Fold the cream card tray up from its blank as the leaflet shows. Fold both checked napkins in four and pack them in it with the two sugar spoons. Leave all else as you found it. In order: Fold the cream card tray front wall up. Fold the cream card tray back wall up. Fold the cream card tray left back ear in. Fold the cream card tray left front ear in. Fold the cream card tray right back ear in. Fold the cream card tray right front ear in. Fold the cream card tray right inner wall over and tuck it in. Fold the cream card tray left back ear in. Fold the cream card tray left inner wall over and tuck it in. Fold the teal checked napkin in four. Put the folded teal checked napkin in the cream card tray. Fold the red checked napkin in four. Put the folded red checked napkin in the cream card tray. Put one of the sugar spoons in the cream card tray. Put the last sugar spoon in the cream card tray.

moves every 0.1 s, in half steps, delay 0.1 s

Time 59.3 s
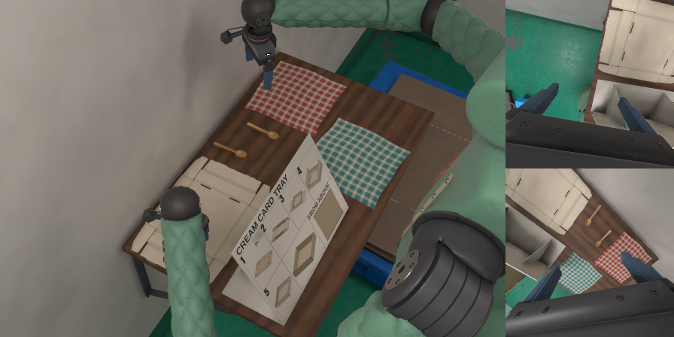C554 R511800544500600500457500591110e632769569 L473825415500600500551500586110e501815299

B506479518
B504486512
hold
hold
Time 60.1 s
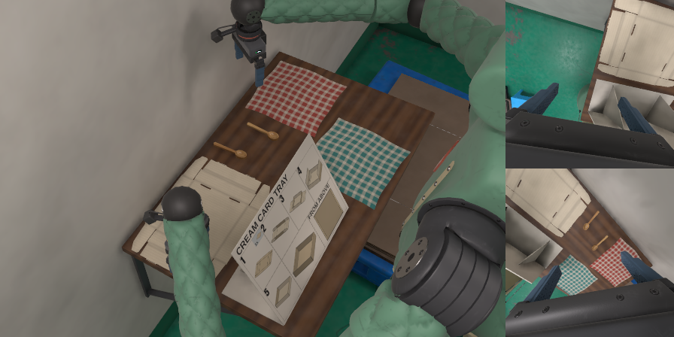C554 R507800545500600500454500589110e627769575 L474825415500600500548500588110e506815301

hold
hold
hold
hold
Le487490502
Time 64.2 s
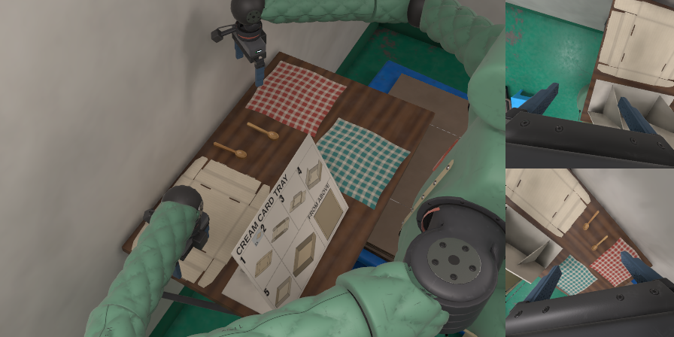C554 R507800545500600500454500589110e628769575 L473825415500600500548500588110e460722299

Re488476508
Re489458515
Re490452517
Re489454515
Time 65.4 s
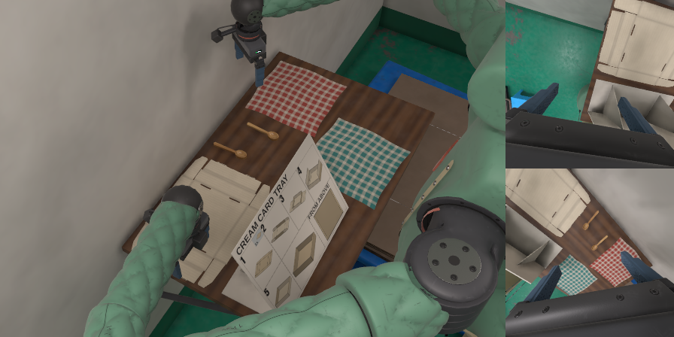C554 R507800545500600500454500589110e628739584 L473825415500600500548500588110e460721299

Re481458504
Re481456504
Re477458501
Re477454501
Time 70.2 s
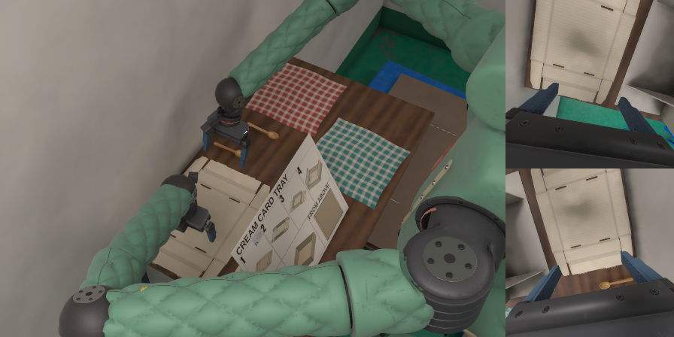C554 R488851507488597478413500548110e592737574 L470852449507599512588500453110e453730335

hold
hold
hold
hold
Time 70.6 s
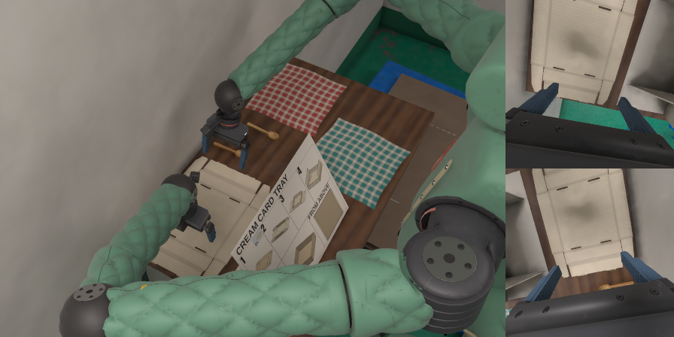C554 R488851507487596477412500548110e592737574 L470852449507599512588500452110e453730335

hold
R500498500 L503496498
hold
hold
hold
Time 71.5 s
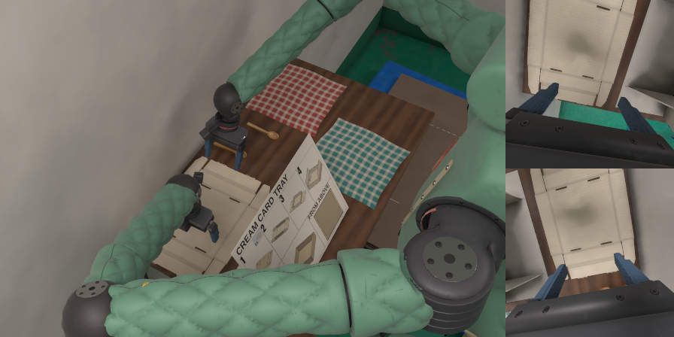C554 R486856505487596477412500548080e590740573 L473855450506599511588500452110e453733338

R491532477 L525534512496500505500
R491534477 L529536514496500505500e503526554
R490538475 L529538514495500506500
R489538476 L529538517495500506500
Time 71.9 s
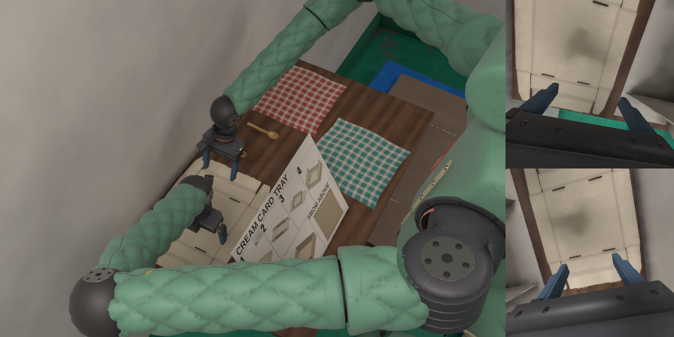C554 R484863501488596477412500548080e584745569 L478864454502600507588502452110e454737347

R490538475 L527538515495500503500
R490536475 L528538512495500503500
R491534477e466526472 L526534513496500505500
R491532480e466526472 L524532510496500505500
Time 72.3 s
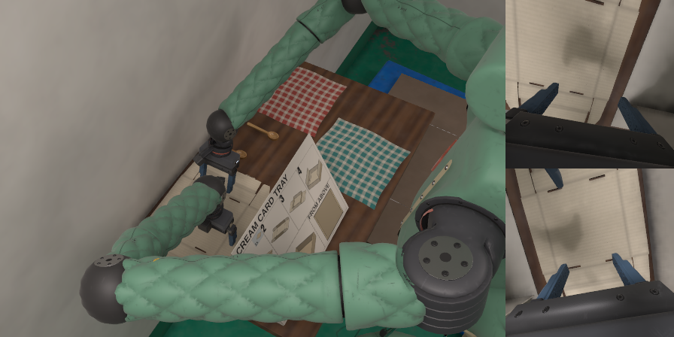C554 R482872496488596477412500548080e579750565 L483872457499600504588502452110e455744356

R490526482 L520528508
R494524485 L516526506497500502500
R495520486 L511520505
R499522491 L508522502e508518522
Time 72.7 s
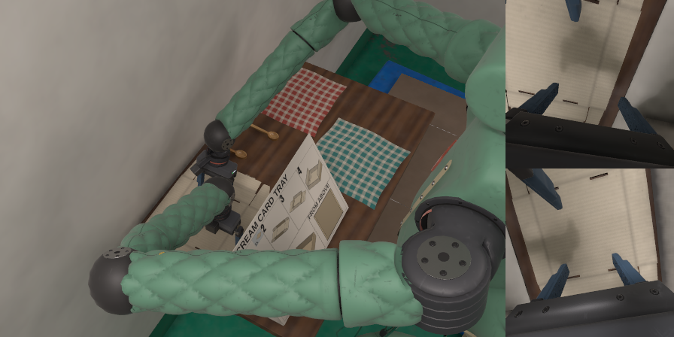C554 R479878493488596477412500548080e576754562 L487878459498600501588503452110e457748361

R500520493 L504522499
R498520494 L503520501501500502500
R498520494 L502520499
R501518494 L501518497
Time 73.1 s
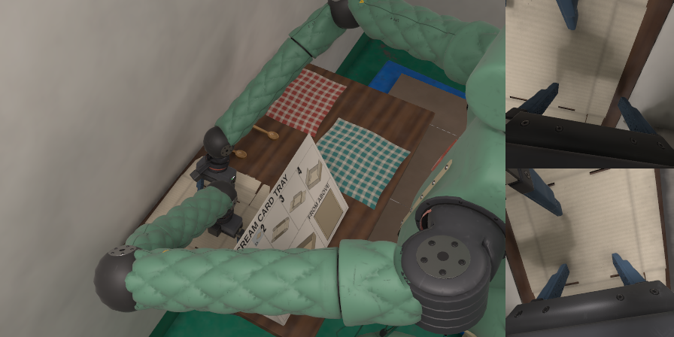C554 R479883492488596477412500548080e575757560 L487883459497600502588503452110e458751363

R502510496 L501512497
hold
hold
L503496498
hold
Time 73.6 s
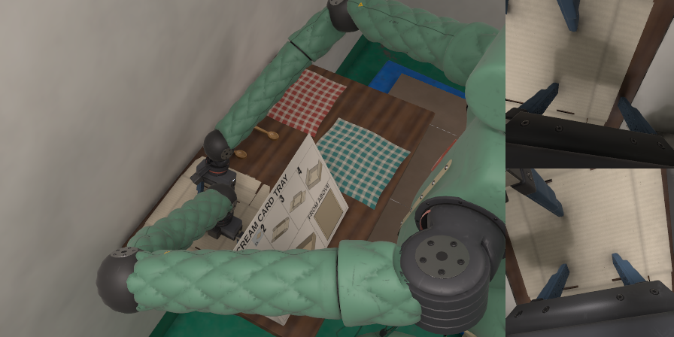C554 R479885492487596477412500548080e575758559 L487885459497600502588504452110e458752363

hold
R502500499 L502500499
R501502497
R501502497 L500500500
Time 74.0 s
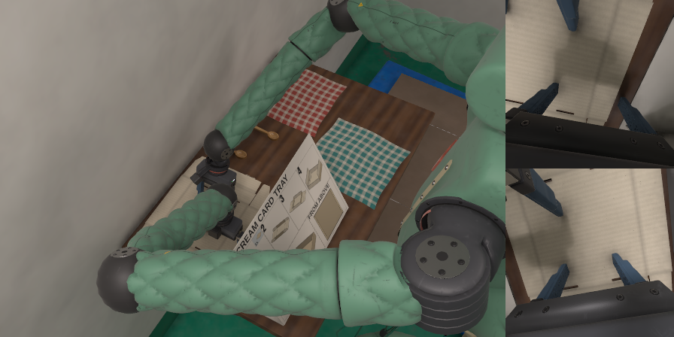C554 R479885492487596477412500548080e575759559 L487885459497600502588503452110e458753363

R502502499 L500500500
R502504499 L502502499
L502502499
R502508499 L500502500
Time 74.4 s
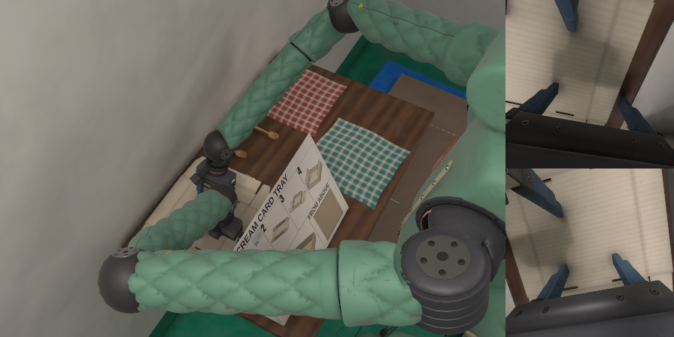C554 R479885492487596477412500548080e575759559 L487886459497600502588504452110e458753364

L498502501
hold
hold
L498500501
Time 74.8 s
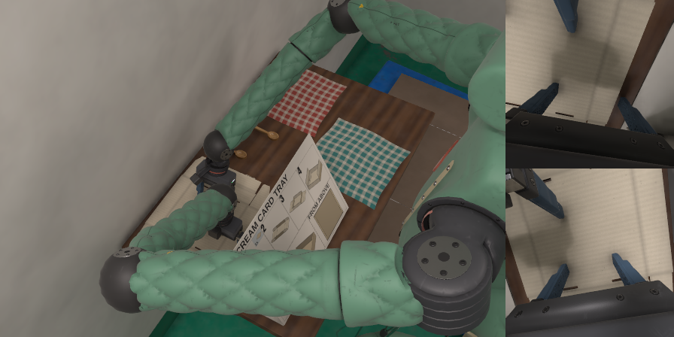C554 R479885492488596477412500548080e574759558 L487886460498600501587503452110e459754364

L497498502
L495498503
L494498502
L496498501
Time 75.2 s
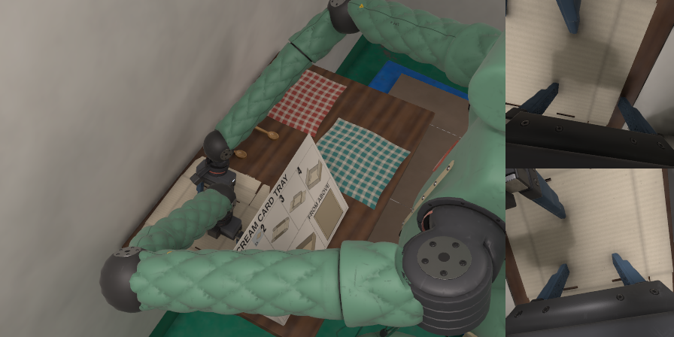C554 R479885492488596477412500548080e574759558 L486887460498600501587503452110e459754364

L496498501
L496498501
L497498502
hold
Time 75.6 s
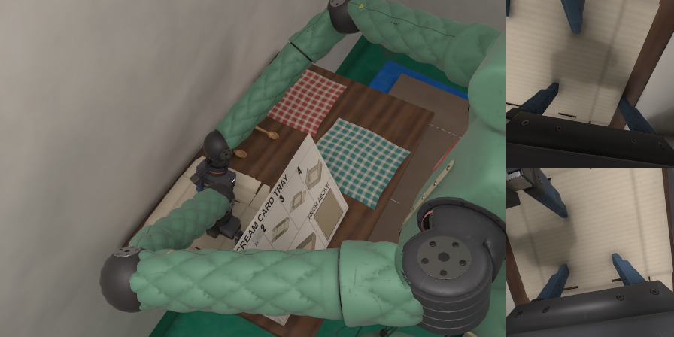C554 R479885492487596477412500548080e574759558 L486887460498600501588503452110e459754364

hold
L498496501
L498492501
L498490501
L498488501
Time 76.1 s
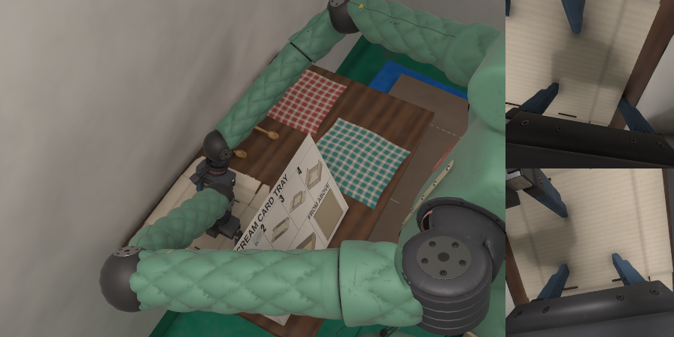C554 R479885492487596477412500548080e574759559 L485886461497600501587503452110e458753364

L500484500
L498482501e499492506
L498484501e500492510
L498486501
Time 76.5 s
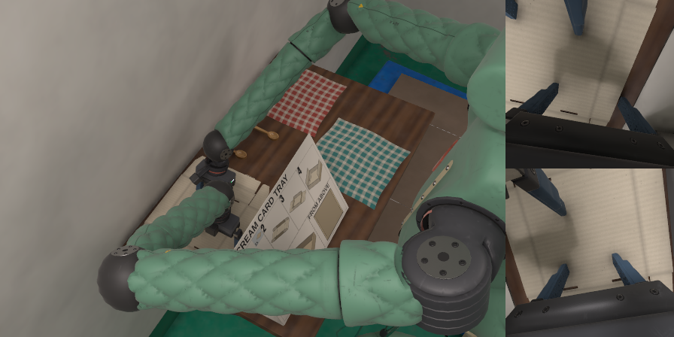C554 R478885492487596477412500548080e574759558 L485884461497600502588504452110e458751364

L497486499
L496484501
L496484501
L494486502
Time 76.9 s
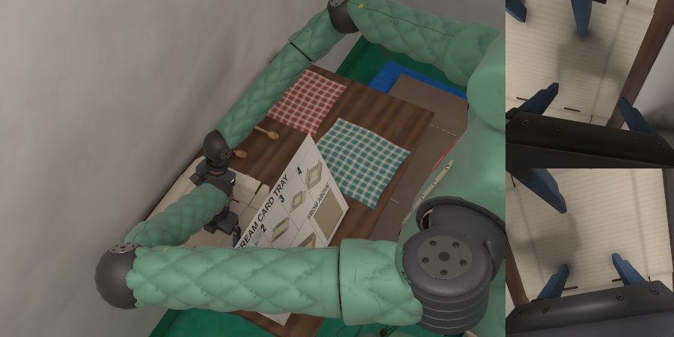C554 R478885492487596477412500548080e574759559 L484881462497600502588504452110e457749364

L496490501
hold
hold
hold
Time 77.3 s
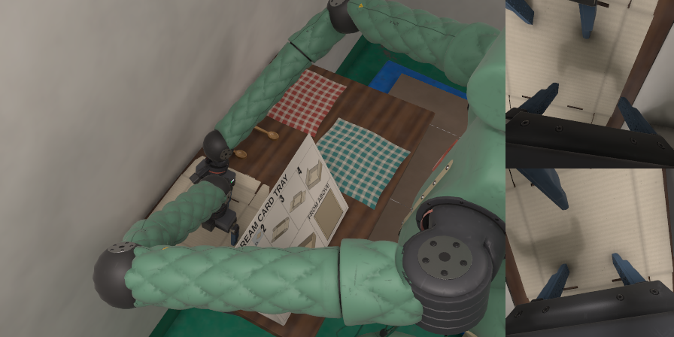C554 R478885492487596477412500548080e574759559 L483880462497600502588504452110e457748364

R505510497 L512502504
R507510495 L521508510
L524510513
R508510494 L522510511
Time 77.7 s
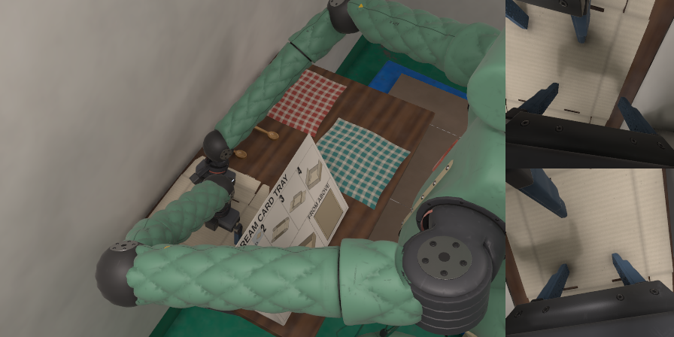C554 R478885492487596477412500548080e574759559 L486881464497600502588503452110e458750366

R508512494 L521508510
R510512493 L521508510
L513508505
L506510501
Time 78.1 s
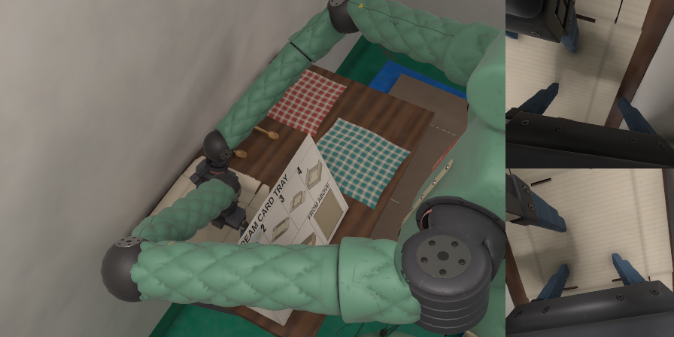C554 R479885492487596477412500548080e575759559 L490884466497600502588503452110e459753369

L499508498
L499506498e505508514
L499506498
L500506500
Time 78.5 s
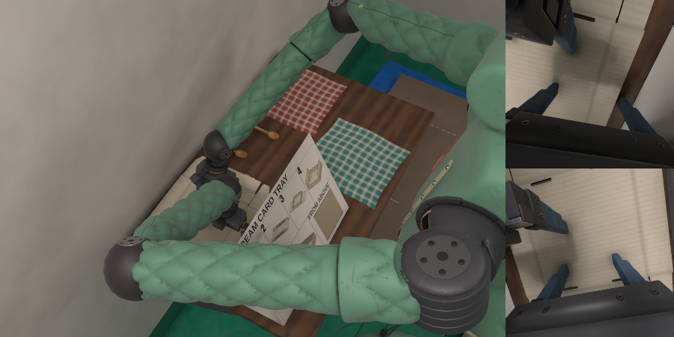C554 R479885492487596477412500548080e575759559 L489886466497600502588503452110e460754370

L498504501
L497500502
L494500502
L492498503
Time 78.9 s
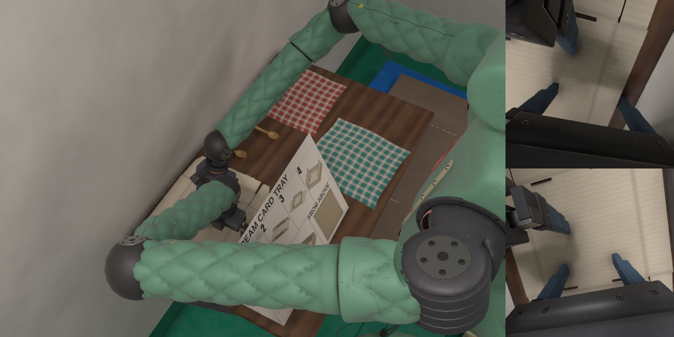C554 R479885492487596477412500548080e575759559 L489886467497600501587503452110e460754370

L491498504
L491498504
hold
L493498505
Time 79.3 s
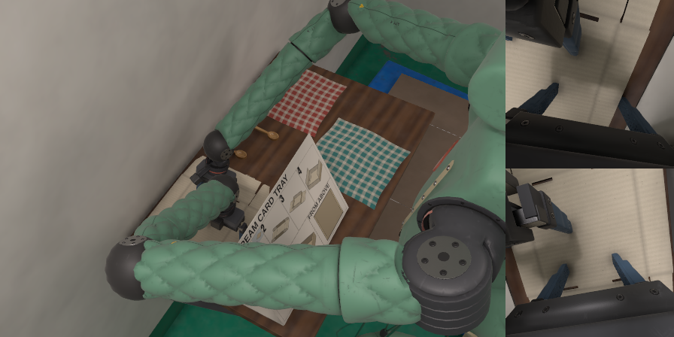C554 R479885492487596477412500548080e575759559 L488887467498600501587502451110e460754370

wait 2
L493494505
L492490506
L490484507
L490480507
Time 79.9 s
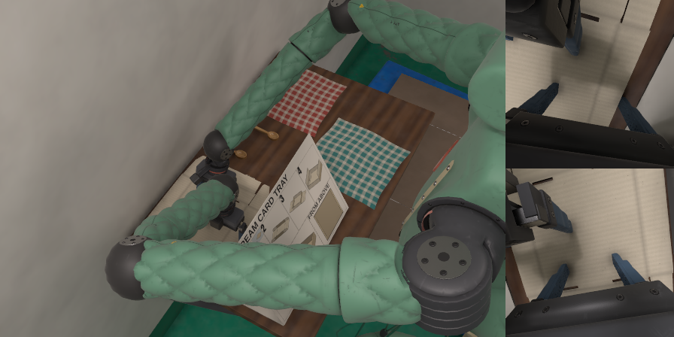C554 R479885492487596477412500548080e575759559 L488886467498600501587502451110e460754370

L490476507
L488474508
L485472510
L485474513
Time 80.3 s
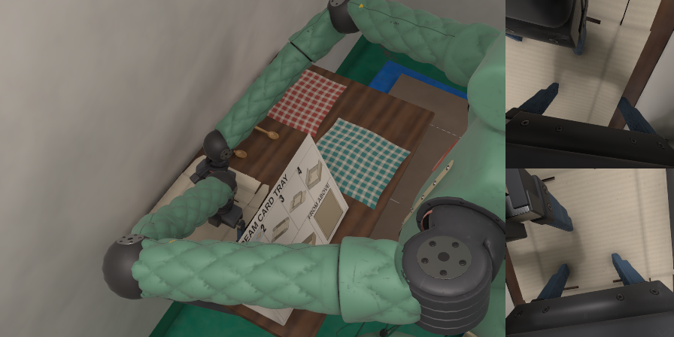C554 R479885492487597477412500548079e575759559 L487882468497600501587503451110e459751370

L488482511
R509512492500500500500
hold
hold
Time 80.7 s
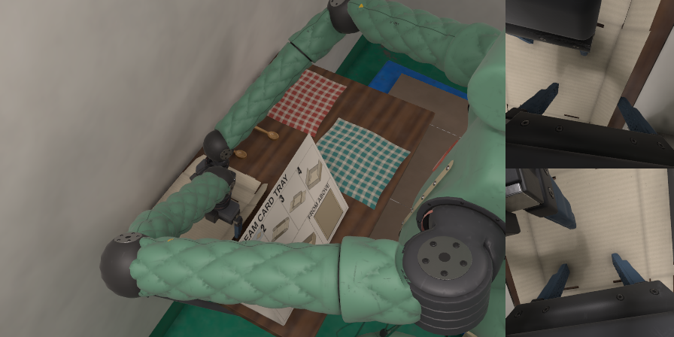C554 R479885492487597477412500548079e574759559 L485880468498600500587502451110e459750370

L488488508e501498509
L482482512e500492510
L479480515
L479486515
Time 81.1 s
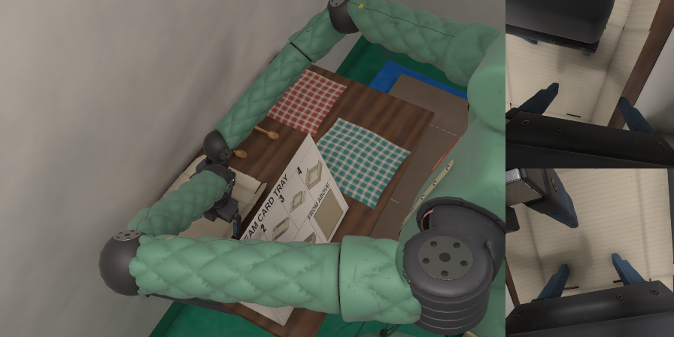C554 R479885492487597477412500548079e574759559 L483878469498600500587502451110e458748371

L477490513
L477492513
L477496513
L477498513
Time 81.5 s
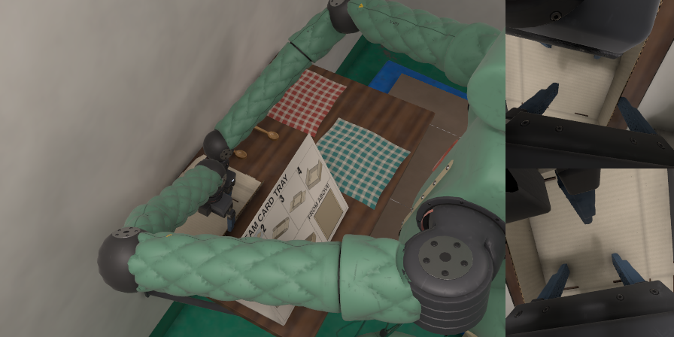C554 R479885492487597477412500548079e574759559 L479876472498600501587502451110e458747371

L480500509
L481502508
L483504507
L486504507
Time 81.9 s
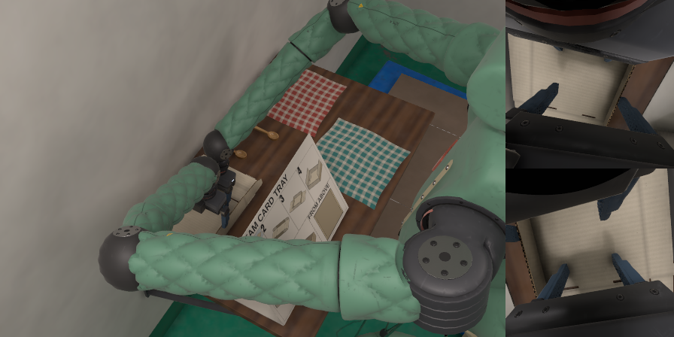C554 R479885492487597477412500548079e575759559 L475877475498600501587503452110e458748372

L491502504
hold
L499498498
hold
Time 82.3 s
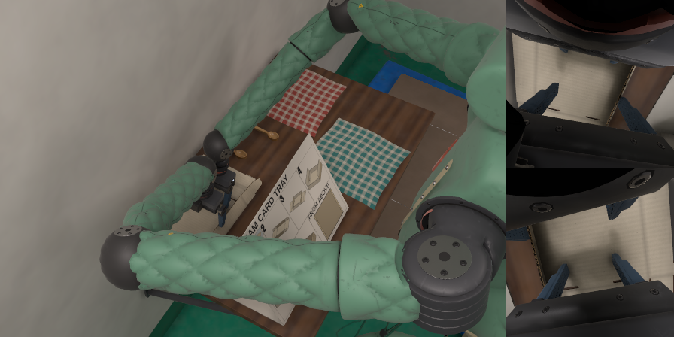C554 R479885492487597477412500548079e575759559 L474877475497600501587503452110e459749372

hold
L504492495
L509486492
L509482492e499494503
L509484492e500494507
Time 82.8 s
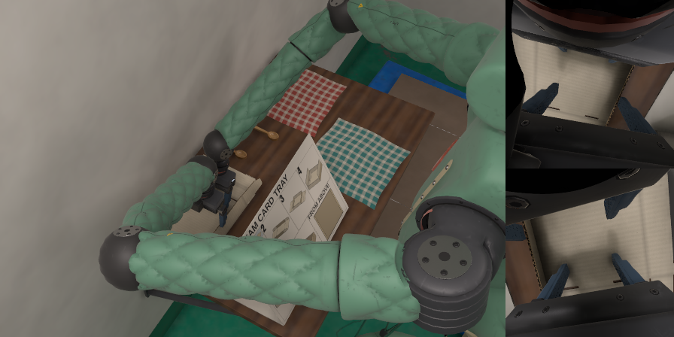C554 R479885492487597477412500548079e575759559 L475876475497600502588503452110e458747371

L503482491
R509512492 L496482491
R510512490 L490480492
R511512488 L490484492
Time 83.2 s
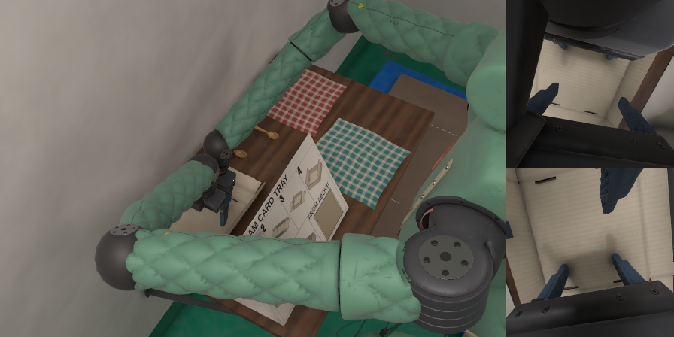C554 R479885492487597477412500548080e575759559 L475872473497600502588504452110e457744370

R513512484 L488488494
R515512483 L485494496499500498500
R512512482 L482498498
R512512482e488512486 L482500498499500498500
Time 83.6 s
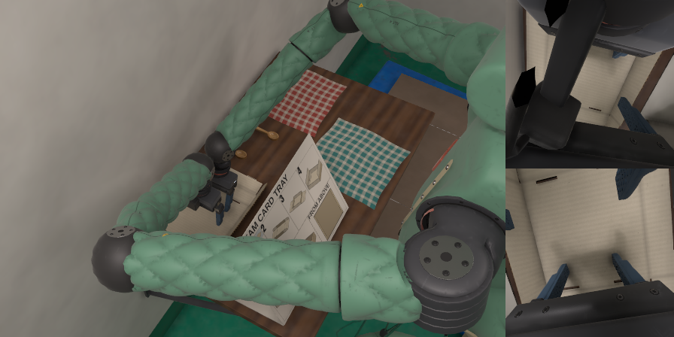C554 R480885491487597477412500548080e575759559 L472871473498600501588503452110e457743369

R512512479 L478500500499500498500
R514512478 L476500500
R514512478 L476502500501500497500
R514512478 L473502499499500496500
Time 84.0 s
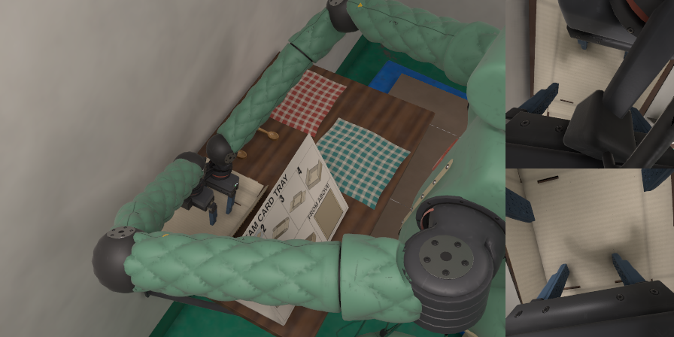C554 R482885488488597477412500548080e574758559 L467871473499600500588501452110e457744368

R514512478 L476500500
R512512479 L474500501499500498500
R514512481 L476500500499500498500e505510518
R515510480 L474502498499500498500
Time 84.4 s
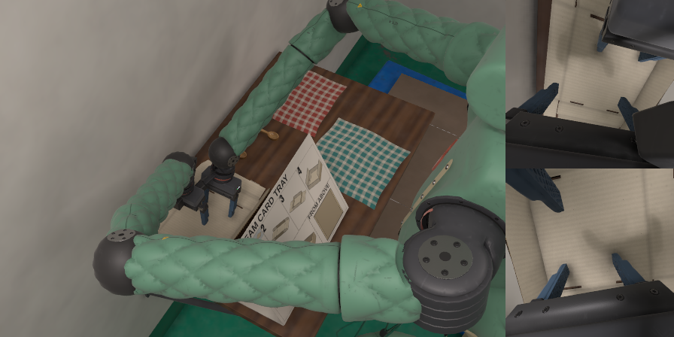C554 R483885486488597477412500548080e574759558 L461872474501600500588499452110e457745369

R515510480 L477502499499500498500
R510510483 L477502499
R510510483 L480498499499500498500
R511510485 L484498499
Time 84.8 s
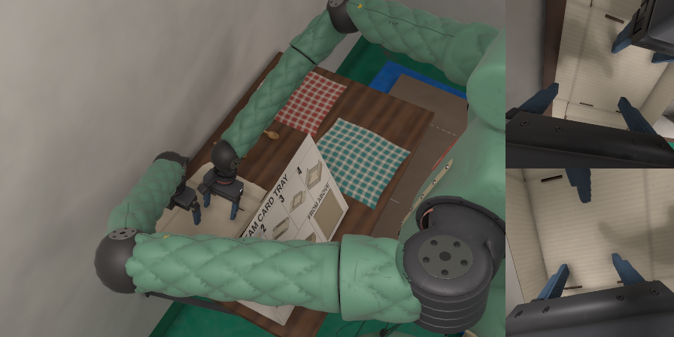C554 R485885483488597477412500548080e574759558 L456873474503600499588497452110e458746369

L492498498
hold
hold
hold
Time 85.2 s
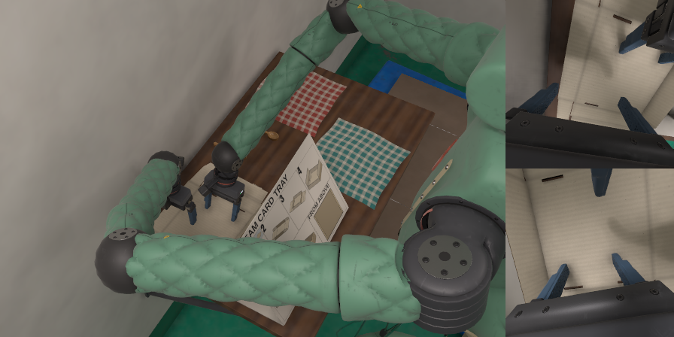C554 R485885483487597477412500548080e574759558 L454873474503600498588496452110e458746370

R504510492 L501506504
R503510493 L501514509500502500500
L503522515500504500500
R501512494 L501524519500504500500
R499512496 L500526522500504500500
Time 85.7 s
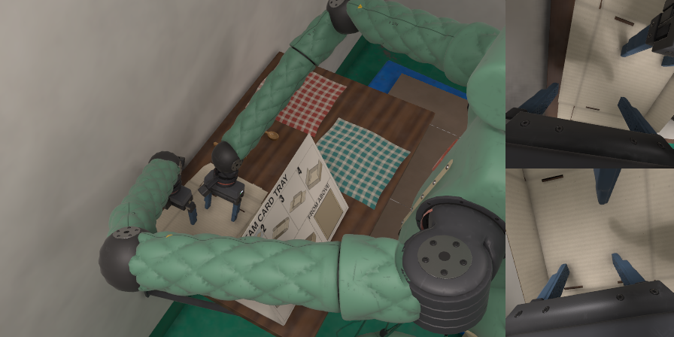C554 R485885483488597477412500548080e574759558 L454877477503600498587496450110e459750374

L501526519500506500500
L501524516e518528536
L499518513500504500500
L499512506
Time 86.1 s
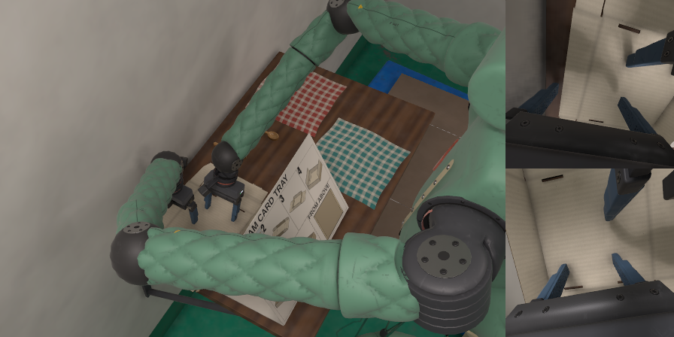C554 R485886483488597477412500548080e574760558 L454883481504600498585496447110e462754379

L500508500
L503506498
L503508498
L502508496
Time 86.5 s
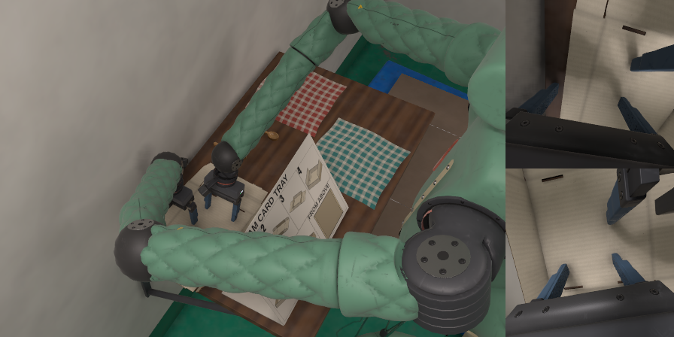C554 R485886483488597477412500548080e574760558 L454885482504600498584496447110e463756380

L501508497
L502504496
L507502495
L508502494
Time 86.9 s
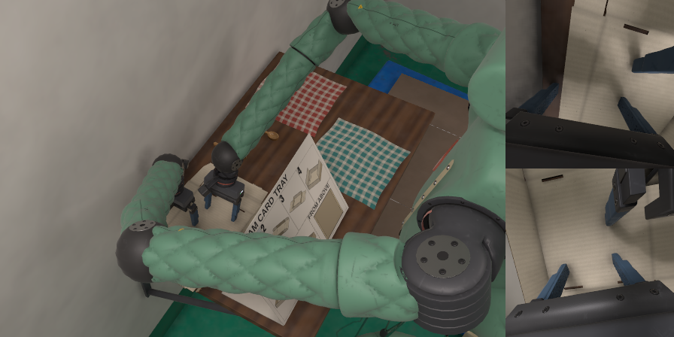C554 R485886483488597477412500548080e574760558 L454886482503600498585496447110e463757380

L510502493
L510502490
L510502490
hold
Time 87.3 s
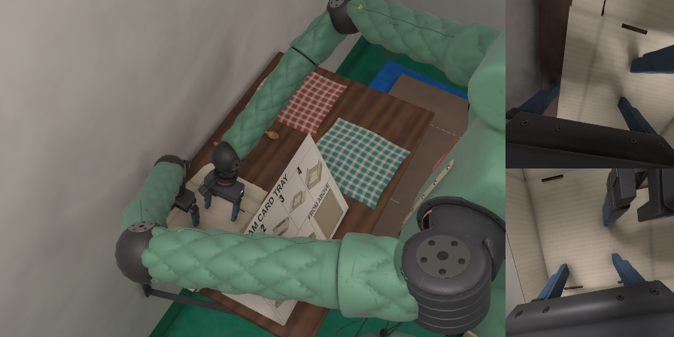C554 R485886483488597477412500548080e574760558 L455886481502600499585497447110e463757379

L507502495
hold
hold
L508502494
L512502492
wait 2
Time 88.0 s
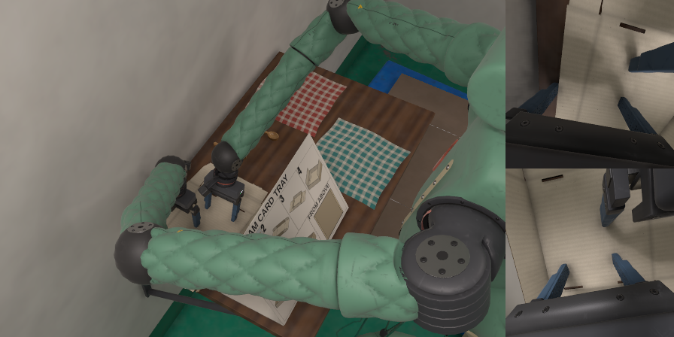C554 R485886483488597477412500548080e574759558 L456887481502600499585498447110e462756379

L512496492
L512492492
L513486494
L513484494
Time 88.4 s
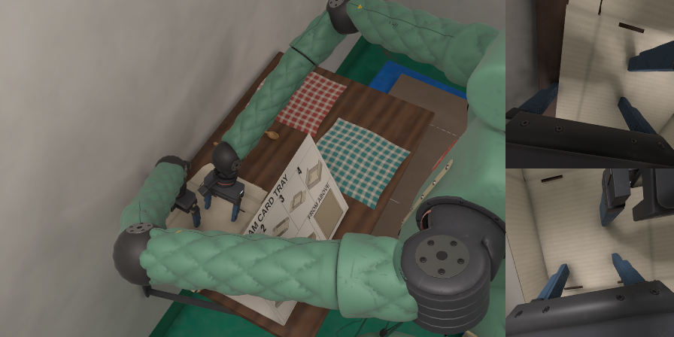C554 R485886482488597477412500548080e574759558 L456885480502600498585497447110e462756378

L514480493e502498506
L519478492e501496504
L520476491e499498503
L522478490e499500498
